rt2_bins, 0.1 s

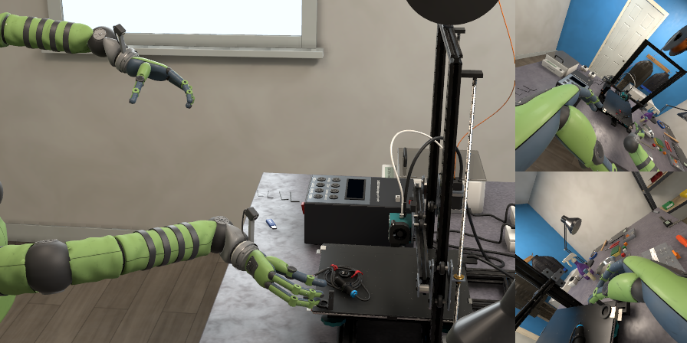R 957 -126 889, 95 2 -31, 2 -100 0, 20, tips 29 45 145, 23 80 144, 6 79 144. L 551 254 1159, 35 -81 -48, -88 -46 14, 118, tips 15 27 141, 23 -110 144, 6 -110 144. Camera 1066 -1643 1732, -14 92 -36, 99 14 -1

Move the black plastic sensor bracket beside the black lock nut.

0 131 128 126 127 127 128 213 126 128 128 128 128 128 128 128 128 128 128 128 128 128 128 0 128 128 128 128 128 128 128 128 128
